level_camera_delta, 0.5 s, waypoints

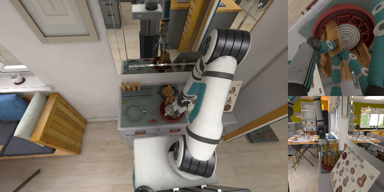R 253 864 435, -1 99 13, -7 -13 99, 12, tips 0 -15 146, 89 -29 145, 8 11 146, -8 11 145, -99 -32 140. Base. Camera 1017, 0 83 55, 100 0 0

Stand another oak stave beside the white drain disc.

R500474501500500500516t500492500i523493486m505508500r495506502l488495490 B500500500
